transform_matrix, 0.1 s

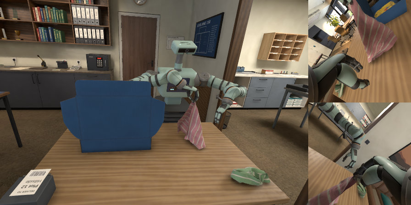R 503 -13 276, 10 26 -96, 30 91 28, 0, tips 13 36 103, 19 43 105, 4 37 102. L 525 159 152, 0 0 -100, -65 76 0, 33, tips 12 -16 105, 18 -61 105, 3 -62 105. Base. Camera 1302 -373 566, -93 14 -35, 13 99 5
right matrix: -0.948 0.303 0.099 0.503 0.319 0.910 0.264 -0.013 -0.010 0.282 -0.959 0.276; gripper: 0.000; thumb: 0.013 0.036 0.103; index: 0.019 0.043 0.105; middle: 0.004 0.037 0.102
left matrix: -0.761 -0.649 0.001 0.525 -0.649 0.761 0.002 0.159 -0.002 0.000 -1.000 0.152; gripper: 0.033; thumb: 0.012 -0.016 0.105; index: 0.018 -0.061 0.105; middle: 0.003 -0.062 0.105
base: 0.000 0.000 0.000

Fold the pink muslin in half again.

right matrix: -0.930 0.346 0.129 0.501 0.369 0.883 0.291 -0.014 -0.013 0.318 -0.948 0.308; thumb: 0.015 0.056 0.093; index: 0.016 0.027 0.097; middle: 0.004 0.035 0.101
left matrix: -0.761 -0.649 0.002 0.525 -0.649 0.761 0.002 0.159 -0.002 0.000 -1.000 0.152; thumb: 0.012 -0.016 0.104; index: 0.018 -0.062 0.105; middle: 0.004 -0.062 0.105
